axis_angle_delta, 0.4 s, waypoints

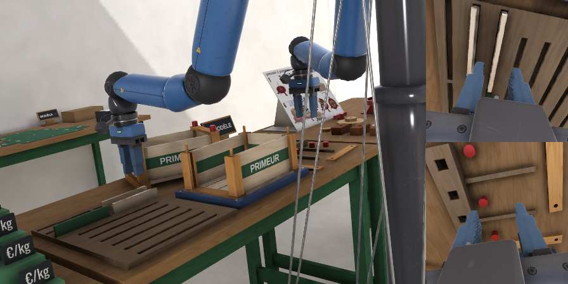R 418 -439 124, 0 0 -100, -100 -2 0, 46. L 545 211 95, 0 0 -100, -100 -1 0, 34. Base. Camera -489 938 383, 69 -70 -19, -72 -68 -13

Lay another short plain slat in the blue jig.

right position: 0.0 0.0 0.0
left position: 0.0 0.7 -3.9; rotation: 0.40 -0.18 0.90 0.1
base: 0.0 0.0 0.0
